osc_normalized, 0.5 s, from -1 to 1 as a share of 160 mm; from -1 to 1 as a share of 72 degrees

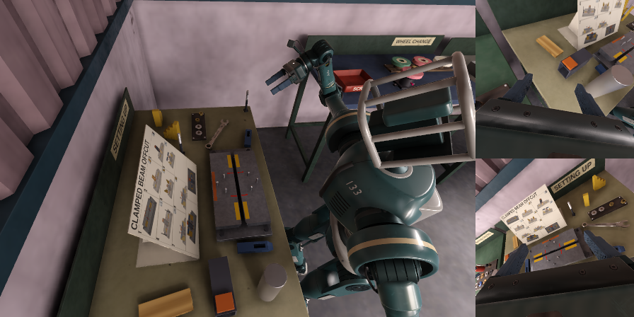R 351 -352 407, 76 30 -57, 15 -94 -29, 110. L 308 443 209, 70 -36 -62, -48 -87 -4, 84. Base. Camera 414 458 896, 3 -66 -75, -99 -11 5

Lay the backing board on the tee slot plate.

[0.000, 0.000, 0.000, 0.000, 0.000, 0.000, -1.00, 0.484, -0.079, -0.113, 0.009, 0.039, 0.102, -0.53, 0.002, 0.002, 0.000]
